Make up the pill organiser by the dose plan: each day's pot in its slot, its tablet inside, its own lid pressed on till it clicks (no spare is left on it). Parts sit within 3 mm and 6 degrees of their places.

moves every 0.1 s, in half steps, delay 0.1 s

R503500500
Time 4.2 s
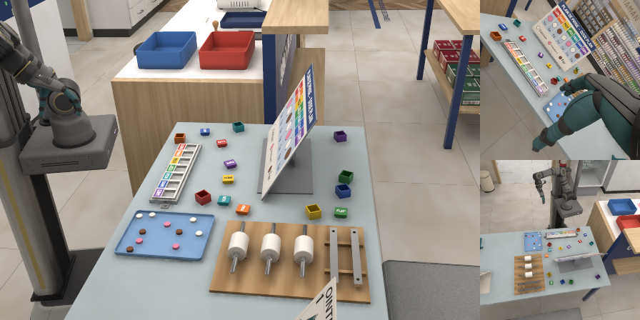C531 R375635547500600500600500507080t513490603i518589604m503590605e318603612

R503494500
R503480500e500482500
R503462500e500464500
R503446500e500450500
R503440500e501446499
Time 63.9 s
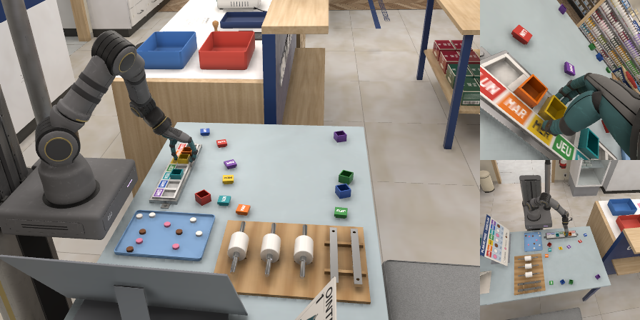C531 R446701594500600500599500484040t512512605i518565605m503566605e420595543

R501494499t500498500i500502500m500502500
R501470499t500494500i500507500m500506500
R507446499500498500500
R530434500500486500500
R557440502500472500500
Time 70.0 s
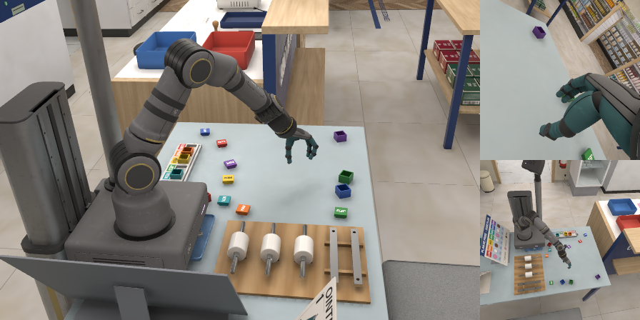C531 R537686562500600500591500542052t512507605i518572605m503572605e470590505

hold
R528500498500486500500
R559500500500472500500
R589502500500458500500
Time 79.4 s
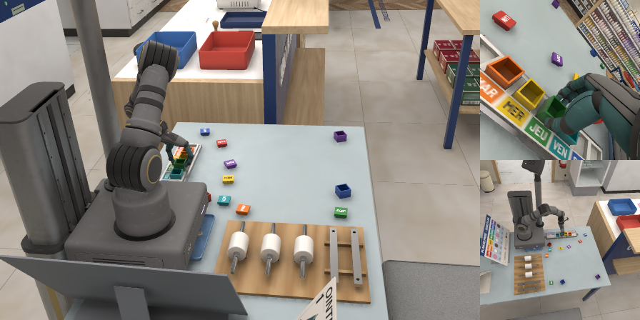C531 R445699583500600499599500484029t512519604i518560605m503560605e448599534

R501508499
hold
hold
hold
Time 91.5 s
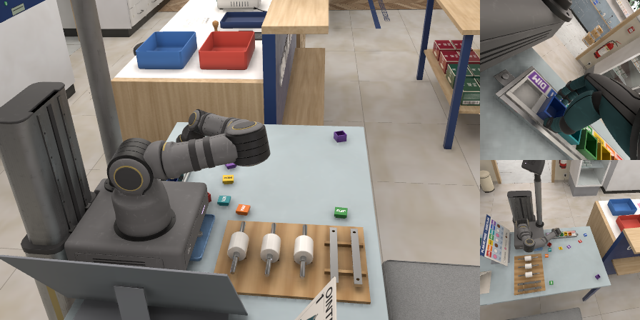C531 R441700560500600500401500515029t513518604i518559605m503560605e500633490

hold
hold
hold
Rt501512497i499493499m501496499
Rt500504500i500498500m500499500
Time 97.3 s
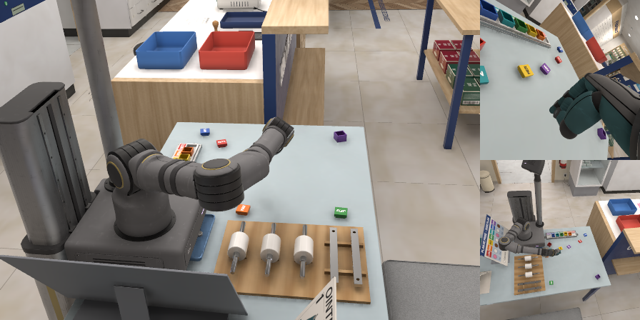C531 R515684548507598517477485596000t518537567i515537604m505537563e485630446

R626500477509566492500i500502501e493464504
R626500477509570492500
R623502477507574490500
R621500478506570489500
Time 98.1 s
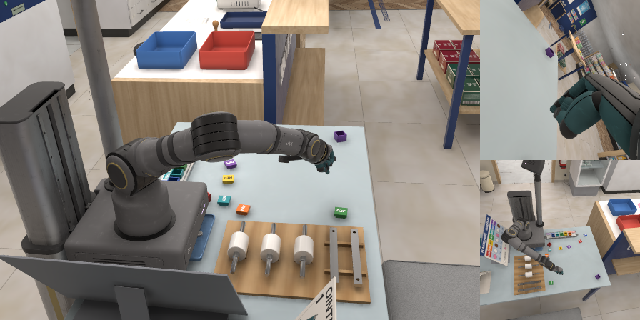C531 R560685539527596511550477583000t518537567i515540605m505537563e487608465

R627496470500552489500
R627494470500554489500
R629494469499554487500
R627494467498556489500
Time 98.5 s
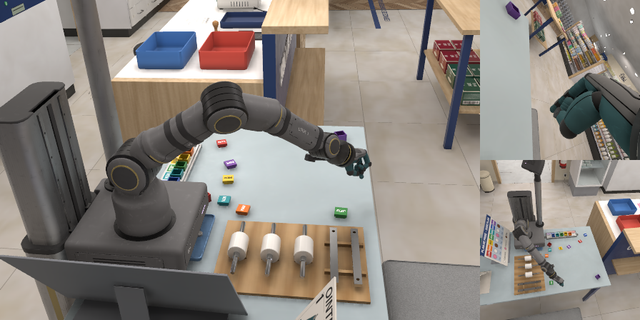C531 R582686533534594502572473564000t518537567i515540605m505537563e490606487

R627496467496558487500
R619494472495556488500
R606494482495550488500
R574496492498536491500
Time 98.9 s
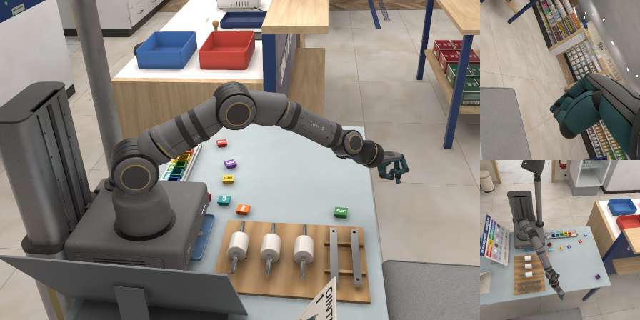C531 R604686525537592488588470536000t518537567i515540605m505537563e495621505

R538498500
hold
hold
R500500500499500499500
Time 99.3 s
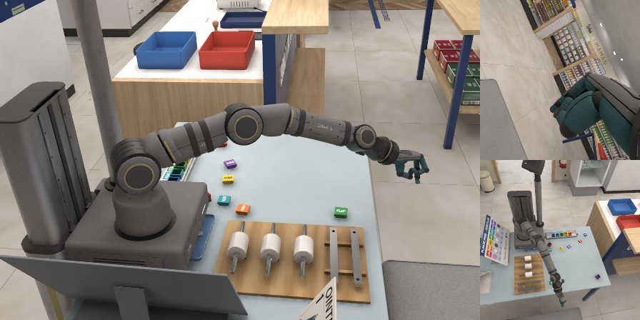C531 R611685525538591483591467526000t518537567i515540605m505537563e496629508

hold
hold
B496500500
B485500500
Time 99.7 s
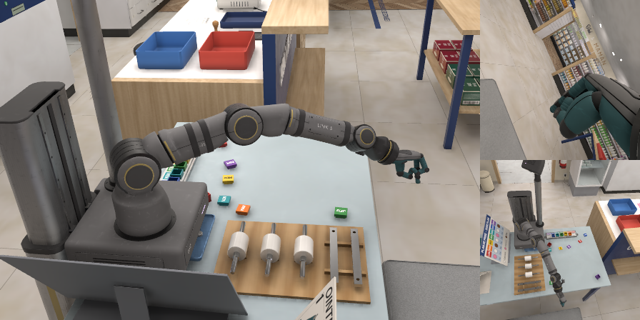C531 R611685525538591482591467526000t518537567i515540605m505537563e496630508

B471500500
B458500500
B448500500
B441500501
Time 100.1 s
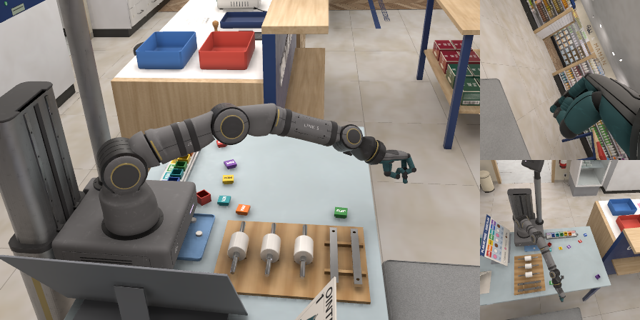C531 R598686527538591482591467526000t518537567i515540605m505537563e479629511

R497498497 B439500501
B442500500
B448500500
B457500501
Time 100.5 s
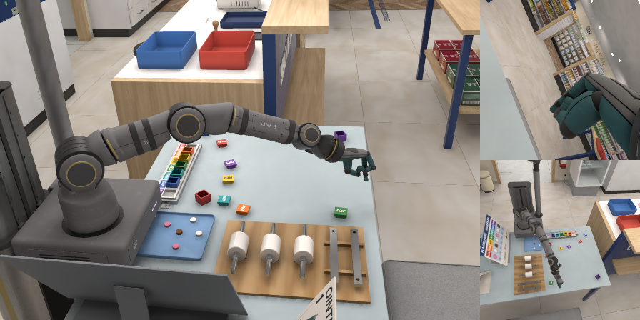C531 R572685531538591482591467526000t518537567i515540605m505537563e455629514

B470500501
B485500500
B496504500
B501511500
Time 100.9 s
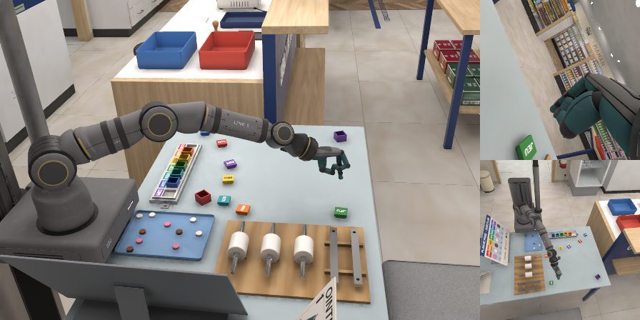C531 R561685533538591482591467526000t518537567i515540605m505537563e447630516

B502521500
B501532500
B501541500
B501549500
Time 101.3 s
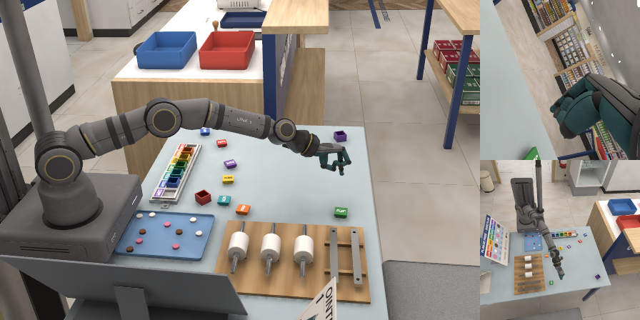C531 R564685543538591483591467526000t518537567i515540605m505537563e449629528

B501556500
B502562500
B502566500
B502568500
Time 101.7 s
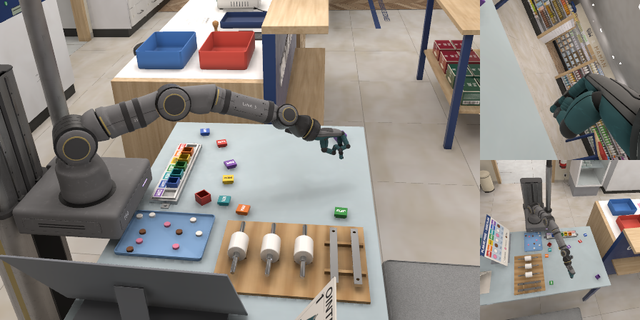C531 R568685567538591482591467527000t518537567i515540605m505537563e454629554

B501569500
B501568500
B501566500
B502562500
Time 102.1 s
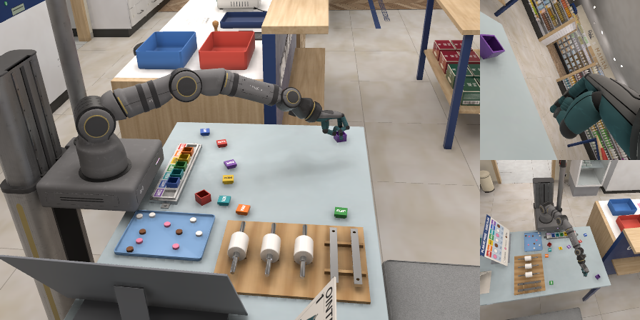C531 R573685597538591482591467527000t518537567i515540605m505537563e458629583

B502556500
B501549500
B501541500
B501531500
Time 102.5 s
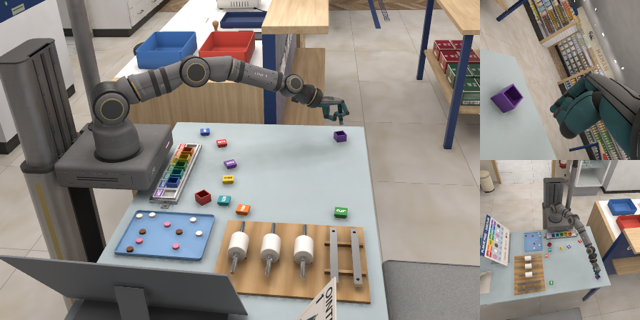C531 R577686619538591482591467527000t518537567i515540605m505537563e462629604

B500521500
B500511500
hold
hold
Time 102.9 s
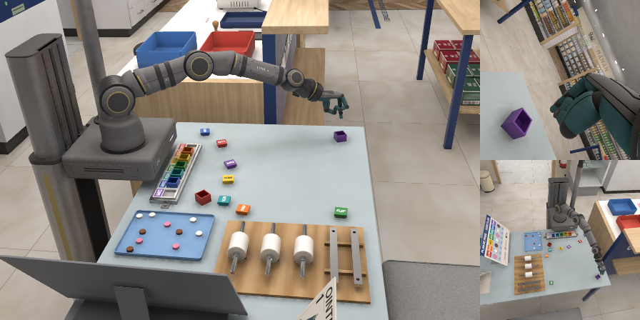C531 R578685627538591482591467527000t518537567i515540605m505537563e463629610

hold
hold
R499524501
R499544501500502500500
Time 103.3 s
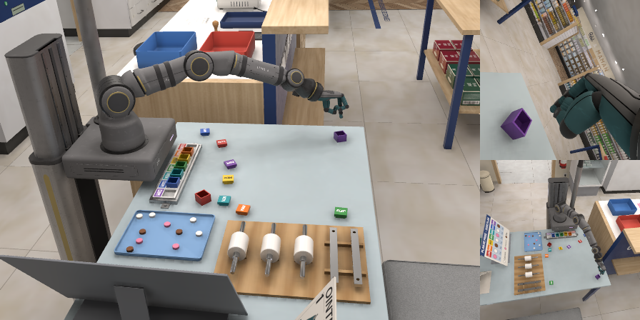C531 R578686627538591482591467527000t518537567i515540605m505537563e463630610

R499542501
R500522500
hold
hold
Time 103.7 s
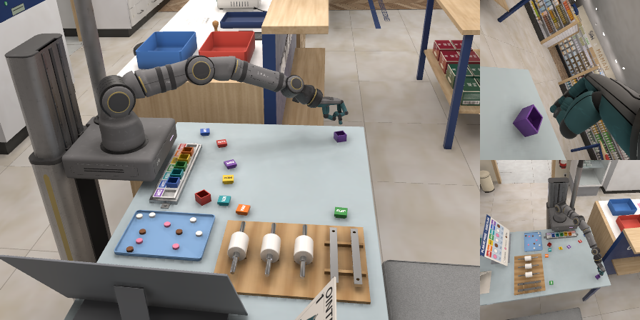C531 R578692627538591482591467526000t518537567i515540605m505537563e463634611

hold
R502520493
R503542492
R503556492
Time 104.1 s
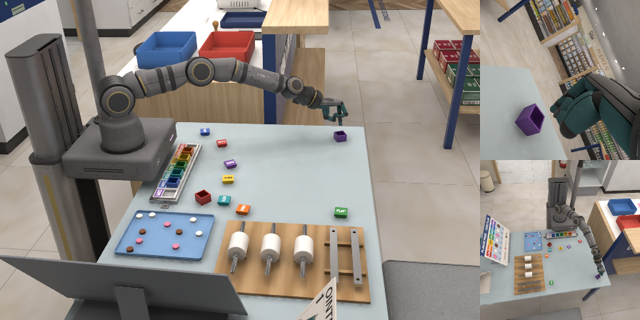C531 R578694627538591482591467526000t518537567i515540605m505537563e463635611

R503554494
R502544496
R500534497
hold
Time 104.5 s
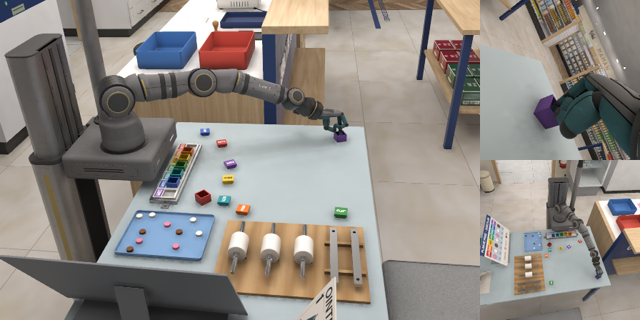C531 R578704626538591482591467526000t518537567i515540605m505537563e464645609

R499508499
hold
hold
hold
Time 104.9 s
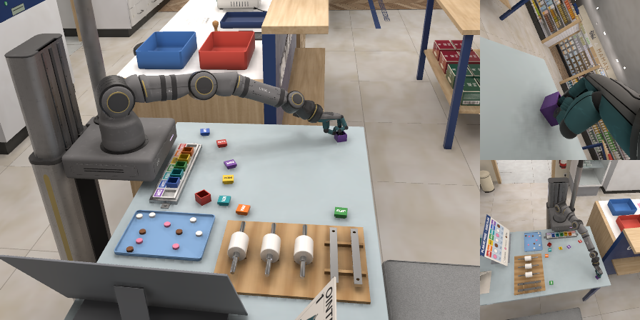C531 R578705626538591482591467526000t518537567i515540605m505537563e464646609

R499498499
R491498502
R483500505
R470500509
R461500511
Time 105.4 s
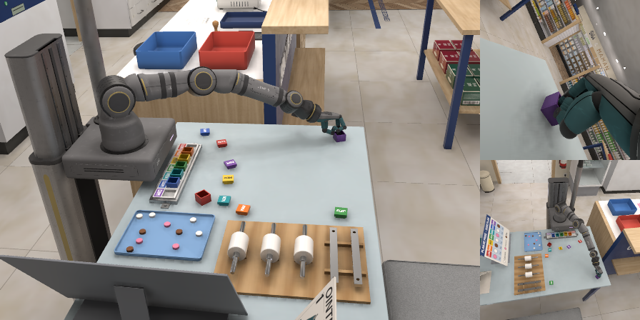C531 R576705627538591482591467526000t518537567i515540605m505537563e463641613

R454500512
R451500515
R451500515i499500500
R456500514
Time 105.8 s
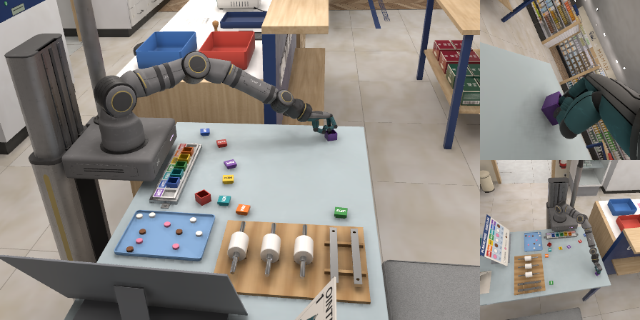C531 R569705630538591482591467526000t518537567i515541605m505537563e459635621

R463500510
R471500507i500499500
R483500505
hold
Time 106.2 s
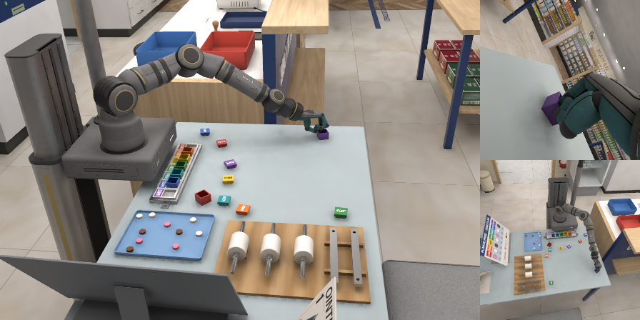C531 R562705632538591482591467526000t518537567i514541605m505537563e453632629

hold
hold
R500472497i500498499
R500444497
R500418497i500499500
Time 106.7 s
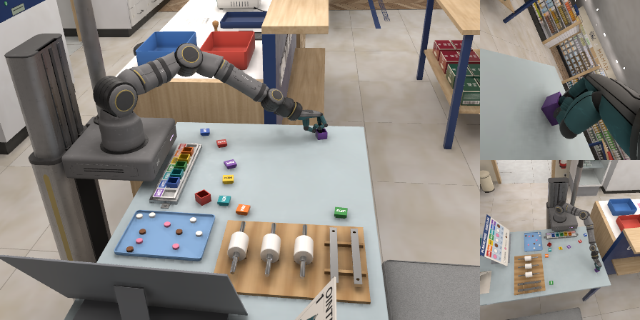C531 R562703632538591482591467526000t518537567i515539604m505537563e452628628

R499416499
R499438499i500501501
hold
hold
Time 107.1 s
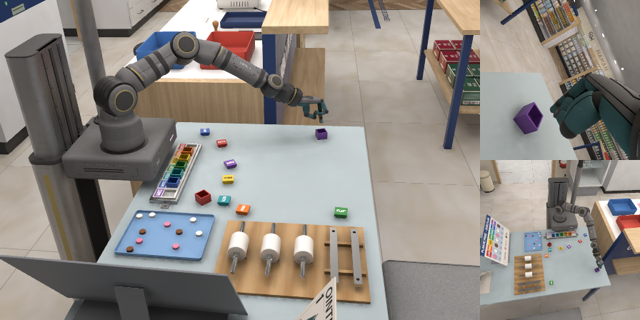C531 R562690632538591482591467526000t518537567i515540604m505537563e451619626

R501496499
hold
R500498497
Rt500501504i499508502m500500503
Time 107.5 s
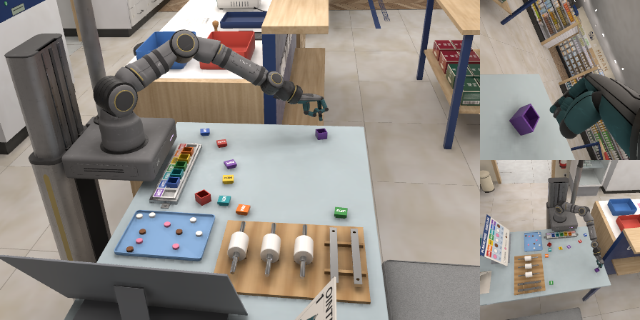C531 R562690632538591482591467526000t518537567i515539604m505537563e451619625

Rt498493524i498524504m499502516
Rt496473536i499537503m498519535
Rt496458531i501544498m498546538
Rt497458516i502531497m499545527
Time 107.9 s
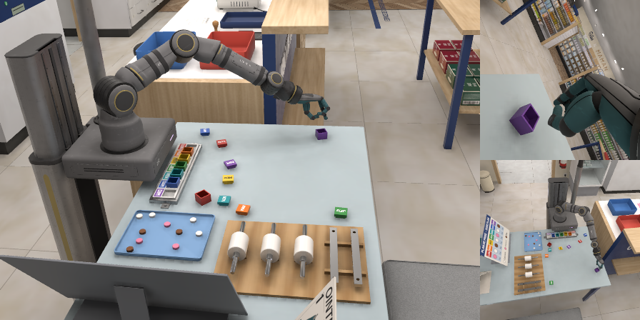C531 R562690632538591482591467526031t514517601i514571608m504552596e451619625

Rt499476503i503514497m500532509
Rt500488499i503508498m500515500
Rt500495499m500509500
Rm500506500
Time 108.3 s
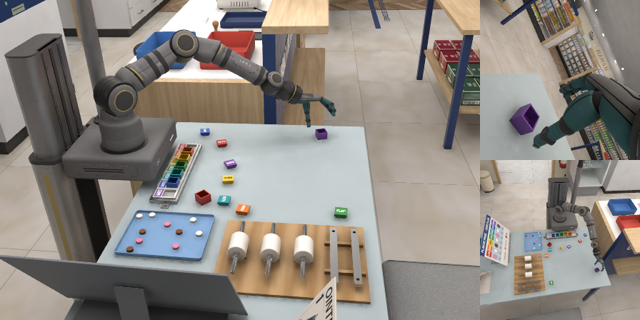C531 R562690632538591482591467526080t513491604i517588605m503586605e451619625

hold
R500500497501500501500t500503501i500498501m500498500
R503498497507504513500t500508501i500492501m500492500
R507492499513508526500t500514501i500488501m500489500
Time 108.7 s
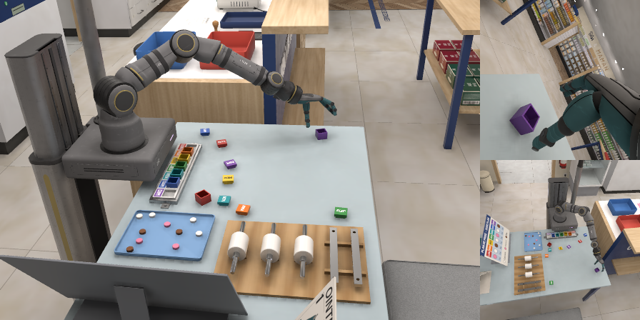C531 R562690632536592483592469525080t513493604i517586605m503586606e452619624

R511482498521510538500t500513500i500488500m500489499
R513474499524510543500t500507500m500494500
R513472496525508545500t500504500i500497500
R510478496522506539500i500498500m500498500
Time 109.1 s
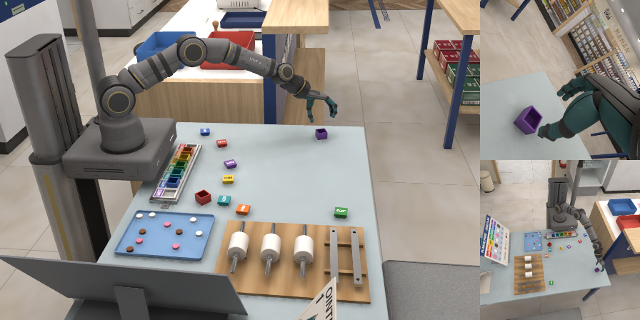C531 R563687633512599493598489516058t513505605i517574605m503576605e461620607

R506486495516502526500t500504500m500499500
R502494496509500513500t500509500i500494500m500497500
Rt500515499i500491500m500496500
Rt499500500i500499500m500499500
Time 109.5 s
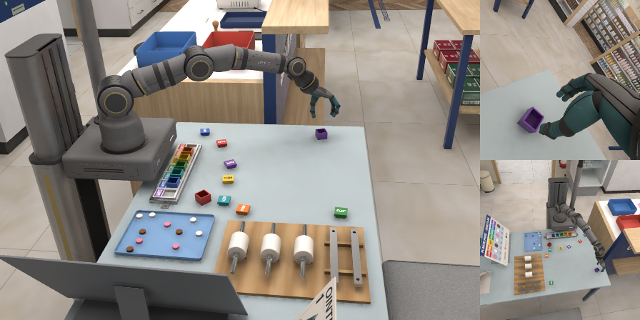C531 R563686632500600500599500515050t513510605i517571605m503574605e464625604

Rt499494500m500498500
hold
Rt500495500i500502500m500499500
R500502500
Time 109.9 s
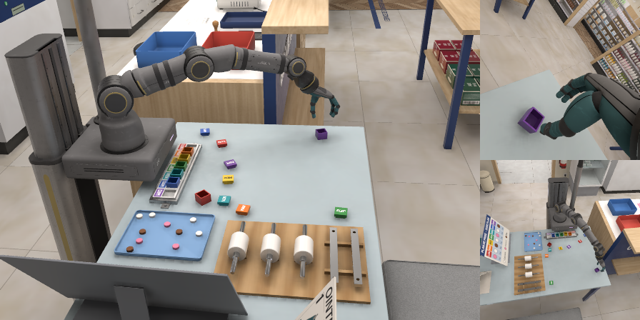C531 R563686632500600501599500515051t512508605i517571605m503572605e464626603

R500522500
R497548500t500502500i500498500m500497500
R497566500t500504500i500497500m500499500
R499572499t500501500i500498500m500498500
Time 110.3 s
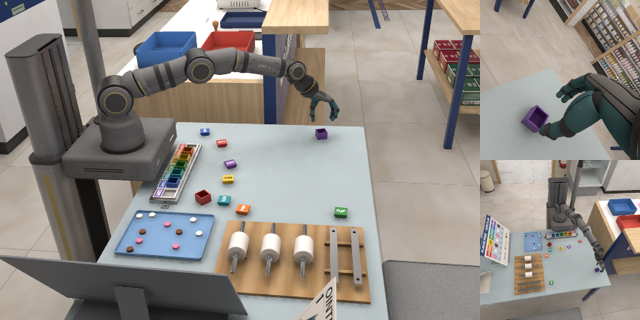C531 R563693633500600500599500515049t512508605i517570605m503570605e464629604

R500562500t500504500i500497500m500498500
R499548499t500500499i501500500m500499500
R499528499t500500499
Rt500499500i500501500
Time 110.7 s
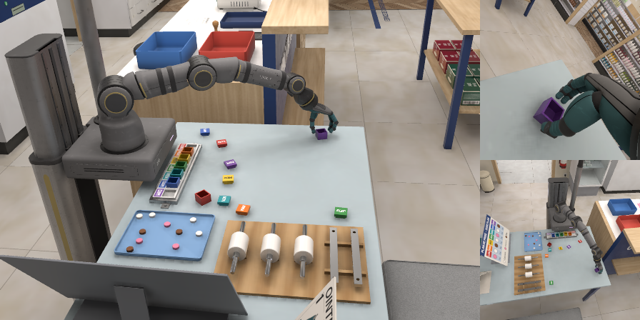C531 R563702633500600501599500515046t513510604i518569605m503569605e465634604

hold
Rt500503501i500497500m500497500
Rt500509500i500491500m500491500
Rt500502500i500499500m500499500
Rt501507499i500496499m500498499
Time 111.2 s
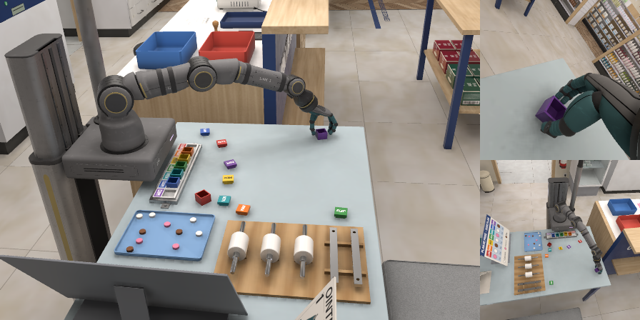C531 R563702633500600500599500515037t513514605i518564605m503564606e465634604

Rt500503500i500496500m500496500
Rt500504500i500495500m500495500
Rt500503500i500496500m500495500
Rt500502500i500499500m500500499
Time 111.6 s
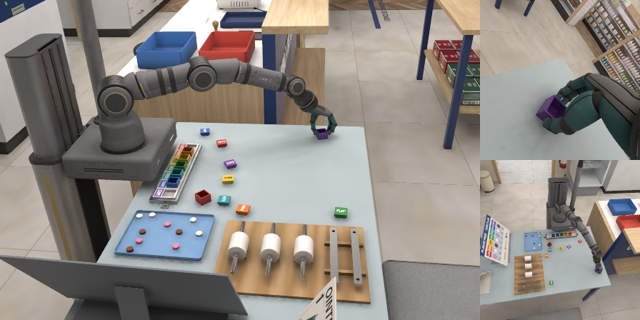C531 R563702633500600501599500515032t513517605i518561605m503561605e465634604

Rt501509498i500496499m500498499
Rt501515497i500492498m500497499
Rt501516496i500490498m500495499
Rt501516496i499489498m500494499
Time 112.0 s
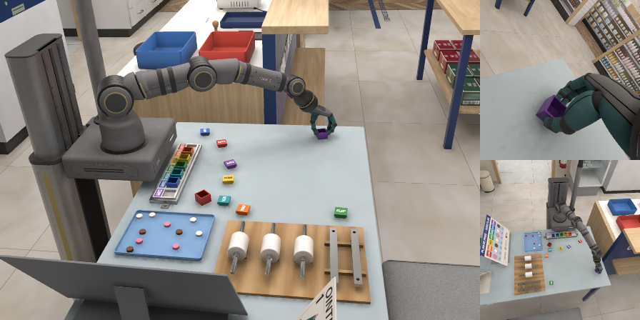C531 R563702633500600501599500515029t513519604i518561605m503561605e465634604

hold
hold
R499466499
R496434496
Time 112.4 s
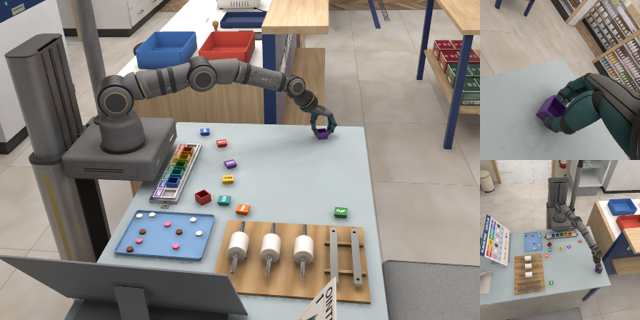C531 R563701633500600500599500515029t513519604i517560605m503561605e465633604

R477410481500504500500
R454412461499510501500
R426432440499514501500
R411458427499518501500
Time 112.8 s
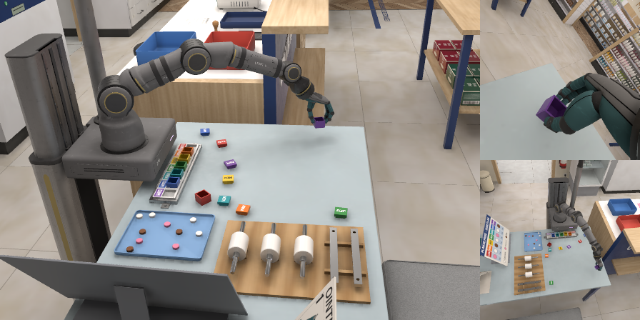C531 R557687628500600500599500510029t513519604i517560605m503561605e459614602

R408476424499518501500
R419484433499516501500
R447490457
R474496478500506503500
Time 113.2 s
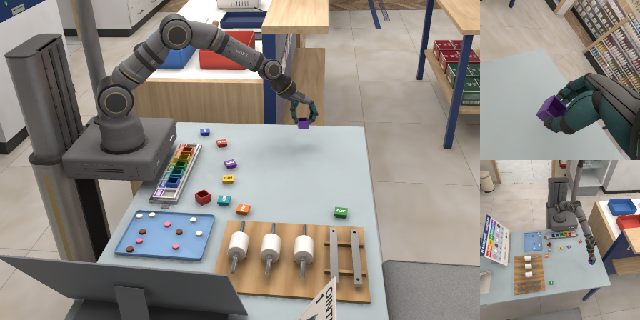C531 R542683617501600500600499501029t513519604i517560605m503561605e449598600

hold
hold
hold
hold
B496497500
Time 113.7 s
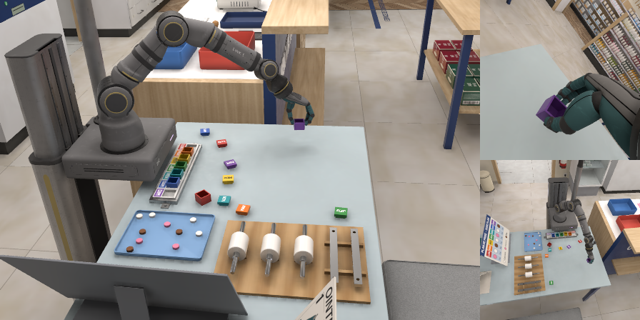C531 R541683616500600500600500500029t513519604i517560605m503561605e448598600

B489491500
B480484500
B472477500
B465471499
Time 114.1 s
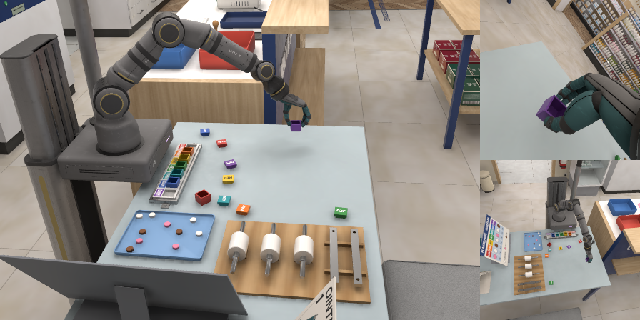C531 R535684612499600500600501500029t513519604i517560605m503561605e440598595

B460466499
B455462500
B451459500
B448457499
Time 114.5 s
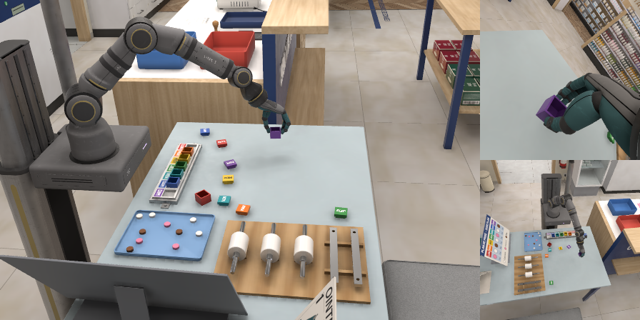C531 R515684599499600500600501500029t513519604i517560605m503561605e419598582

B447457499
B448457500
B450458500
B452460499
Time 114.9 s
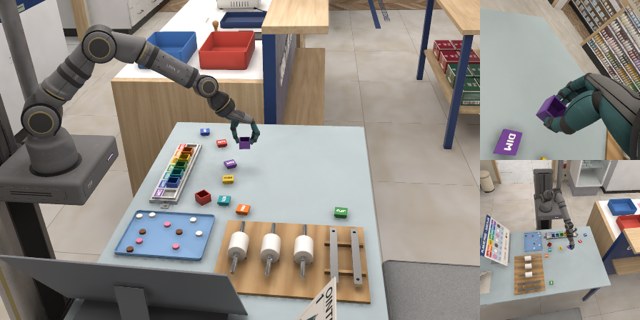C531 R490683584500600500600500500029t513519604i517560605m503561605e394598567

B456464499
B462469500
B469474500
R503502500 B476480500
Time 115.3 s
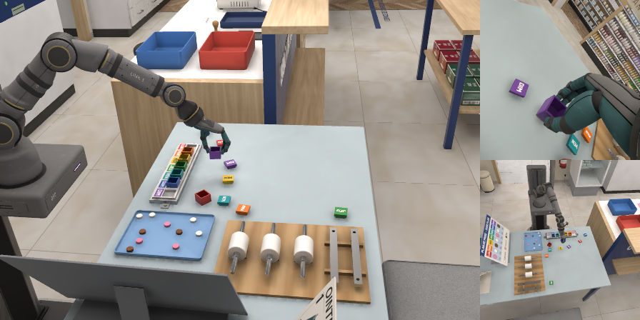C531 R470683572500600500600500500029t513519604i517560605m503561605e376598556

B484486500
B492493500
R503502500500500500500
hold
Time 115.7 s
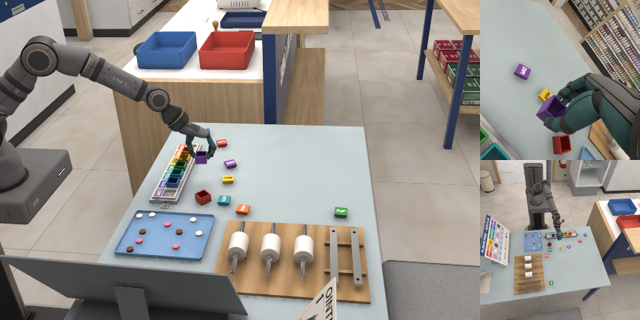C531 R464683567500600500600500500029t513519604i517560605m503561605e371598553

hold
hold
R477502481500504500500
R455506463500508500500
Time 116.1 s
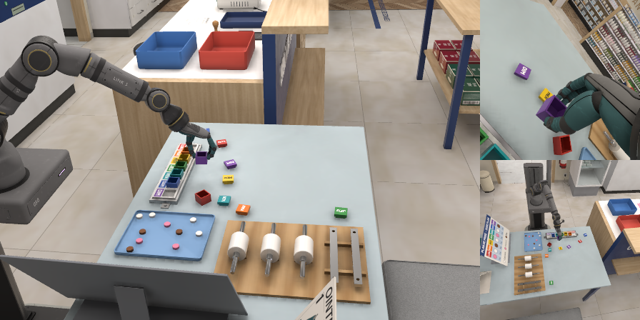C531 R464684567500600500600500500029t513519604i517560605m503561605e370597553

R432508443500512500500
R421510434500514500500
R414516430500516500500
R414522430501518501500
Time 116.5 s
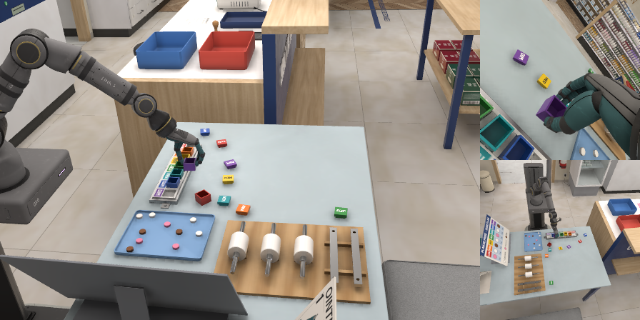C531 R454685560500600500600500494029t513519604i517560605m503561605e364592552

R429534443501514501500
R448544458t500515496i500489497
R473534476
R489518488
